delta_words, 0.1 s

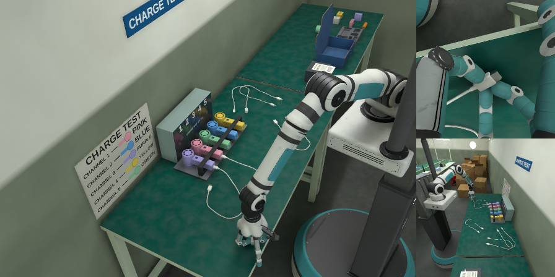R 78 1212 812, 0 100 1, -99 0 14, 15, tips 0 -16 132, 89 -29 145, 8 13 132, -9 12 133, -91 -30 143. Base. Camera 1218, -5 65 76, 100 7 0

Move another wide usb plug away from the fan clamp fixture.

R right 1 down 3 away 1 tipnear 1 close 14t500502499i500500500m499498499r500498499l501500500 B500500500
